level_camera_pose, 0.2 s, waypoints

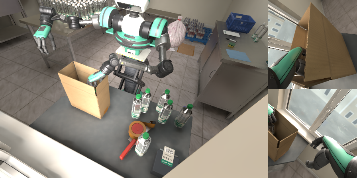R -479 432 712, 6 99 -16, -17 -15 -97, 54, tips 15 12 124, 24 82 125, 6 81 125, -10 40 66, -21 39 60. L -181 566 525, -1 96 -30, 100 2 5, 19, tips 15 -29 124, 23 -60 124, 7 -67 125, -10 -43 56, -22 -42 51. Base. Camera 792, 6 72 70, 100 -8 0
R380608428506599484483485403054t500500500i500500500m500500500r500500500l500500500 L455641381499596470600502505019t500500500i500500500m500500500r500500500l500500500 B500500500

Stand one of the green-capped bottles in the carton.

Rt500501500i500500501r500501499 L455642381499595470600502505004t504471489i498508497m499519491l501500500
